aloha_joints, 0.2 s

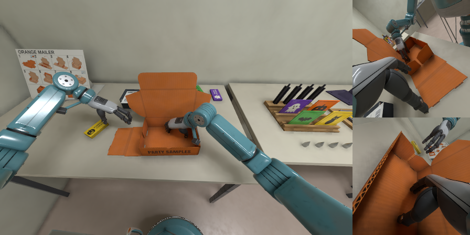R joints 53 11 -51 92 43 -71 -21, 524 32 17, 17 -4 -98, 30 95 2, 75, tips 14 1 124, 20 91 125, 4 92 125. L joints 54 50 -27 83 97 -92 -67, 511 311 91, 1 -7 -100, -7 99 -7, 96, tips 15 11 124, 21 -104 125, 4 -105 125. Torso joints 228. Base. Head 5 47. Camera 179 7 502, 68 6 -73, 9 -100 0
[0.944, 0.868, -0.475, 1.448, 1.685, -1.610, -1.171, 1.00, 0.015, 0.011, 0.124, 0.021, -0.104, 0.125, 0.004, -0.105, 0.125, 0.929, 0.185, -0.886, 1.609, 0.757, -1.243, -0.369, 0.79, 0.014, 0.001, 0.124, 0.020, 0.091, 0.125, 0.004, 0.092, 0.125, 0.228, 0.000, 0.000, 0.000, 0.086, 0.819]

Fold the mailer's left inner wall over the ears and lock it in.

[0.951, 0.865, -0.477, 1.441, 1.683, -1.613, -1.172, 1.00, 0.015, 0.010, 0.123, 0.021, -0.103, 0.125, 0.004, -0.104, 0.125, 0.918, 0.187, -0.895, 1.585, 0.755, -1.229, -0.386, 0.77, 0.017, 0.003, 0.125, 0.023, 0.092, 0.125, 0.005, 0.092, 0.125, 0.228, 0.000, 0.000, 0.000, 0.085, 0.819]
